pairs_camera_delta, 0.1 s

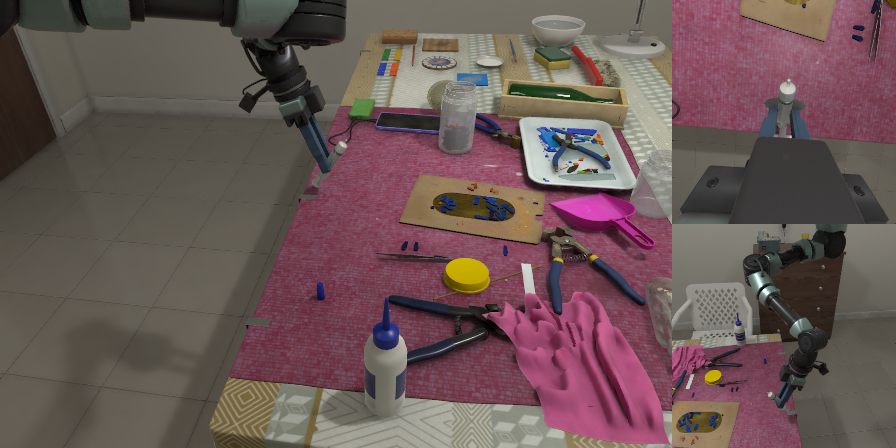R -18 -111 945, 39 78 50, -16 59 -79, 17. Camera 550, -4 -80 -60

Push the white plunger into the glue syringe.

position x=+0 y=+3 z=+2 rotation rx=+1.2 ry=-5.4 rz=+7.2 grip=-17
